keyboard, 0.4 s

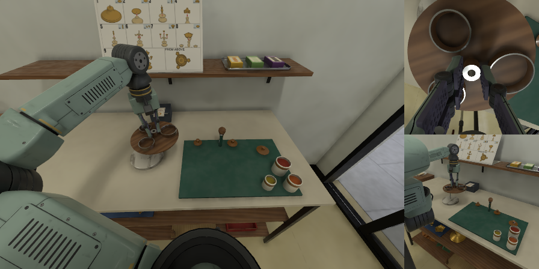R -190 356 418, 0 100 0, 89 0 46, 22. Base. Camera 554, 0 68 73, 100 0 0

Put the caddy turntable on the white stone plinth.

> a67 f3 w12 q1 x22
